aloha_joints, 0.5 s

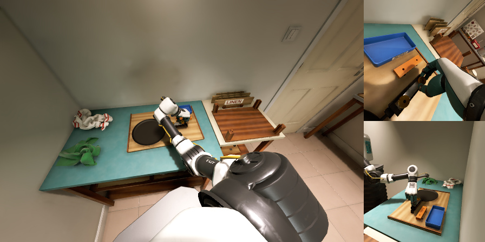R joints 30 9 71 -29 -100 86, 498 -408 875, 0 1 -100, -10 -100 -1, 17, tips 16 31 124, 24 63 124, 6 62 124, -10 42 56, -22 41 51. Torso joints 391. Base. Head -38 47. Camera 61 -52 1493, 53 -42 -74, -62 -79 1
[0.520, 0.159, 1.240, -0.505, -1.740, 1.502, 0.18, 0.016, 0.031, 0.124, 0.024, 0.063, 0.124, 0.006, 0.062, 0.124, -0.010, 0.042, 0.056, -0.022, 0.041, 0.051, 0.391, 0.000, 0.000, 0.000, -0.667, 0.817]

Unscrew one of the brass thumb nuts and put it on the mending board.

[0.220, 0.397, 1.668, 0.074, -1.310, 0.542, 0.02, 0.016, 0.045, 0.120, 0.022, 0.058, 0.123, 0.006, 0.059, 0.122, -0.010, 0.042, 0.056, -0.021, 0.041, 0.052, 0.391, 0.000, 0.000, 0.000, -0.665, 0.816]
